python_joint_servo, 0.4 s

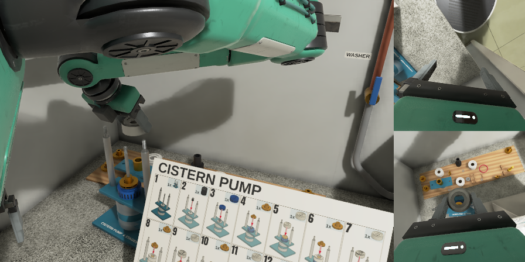R joints 63 56 -88 133 37 -107 -56, 462 -309 1078, 36 -45 -82, -77 -64 1, 56. L joints 13 10 -54 116 18 -115 61, 347 3 942, 0 0 -100, 0 100 0, 110. Torso joints 837. Base. Camera -203 -198 1402, 83 -32 -46, -36 -93 0
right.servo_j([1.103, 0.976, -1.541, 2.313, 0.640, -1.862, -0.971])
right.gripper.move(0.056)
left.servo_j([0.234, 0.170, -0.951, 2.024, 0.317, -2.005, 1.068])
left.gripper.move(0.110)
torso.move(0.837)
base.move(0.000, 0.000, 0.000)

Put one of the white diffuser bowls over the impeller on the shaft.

right.servo_j([1.068, 0.905, -1.566, 2.269, 0.602, -1.868, -0.934])
right.gripper.move(0.046)
